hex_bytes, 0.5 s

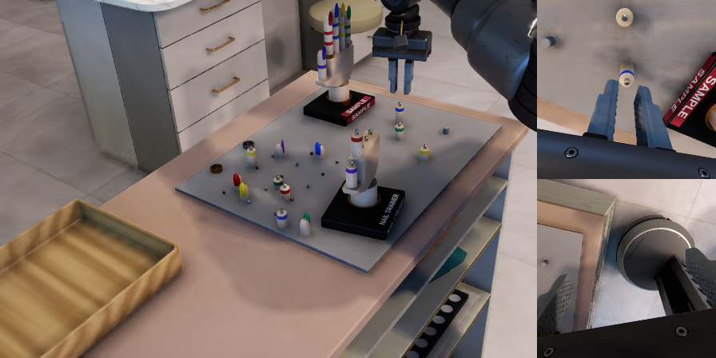R 551 448 1175, 0 100 0, 98 0 -21, 110. L 229 609 1219, 0 100 -1, -91 0 42, 18. Camera 708, -5 56 83, 100 8 0

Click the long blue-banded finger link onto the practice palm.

8008008008008008000007D580A89A800800800D6B
